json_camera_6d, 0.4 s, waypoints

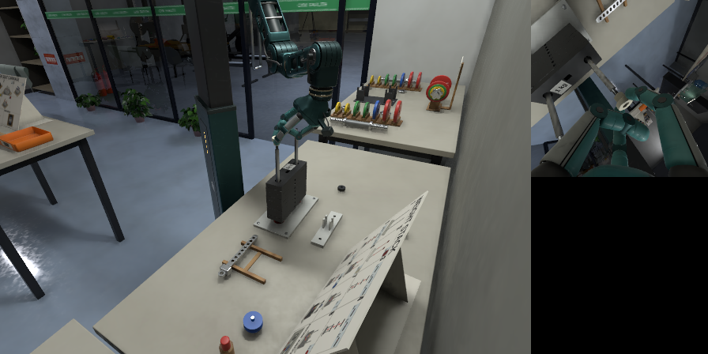R 44 -104 826, -66 62 42, -75 -58 -31, 33, tips 0 30 106, 16 10 153, -21 12 156. Base. Camera 636, -4 -86 -51
{"arm": {"position": [0.044, -0.104, 0.826], "rotation": [-0.049, 0.526, -0.849, -0.754, -0.577, -0.314], "gripper": 0.033, "thumb": [0.000, 0.030, 0.106], "index": [0.016, 0.010, 0.153], "middle": [-0.021, 0.012, 0.156]}, "base": [0.000, 0.000, 0.000]}

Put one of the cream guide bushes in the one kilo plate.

{"arm": {"position": [0.047, -0.041, 0.865], "rotation": [-0.048, 0.525, -0.850, -0.755, -0.576, -0.313], "gripper": 0.017, "thumb": [0.000, 0.030, 0.106], "index": [0.002, 0.001, 0.146], "middle": [-0.007, 0.005, 0.150]}, "base": [0.000, 0.000, 0.000]}
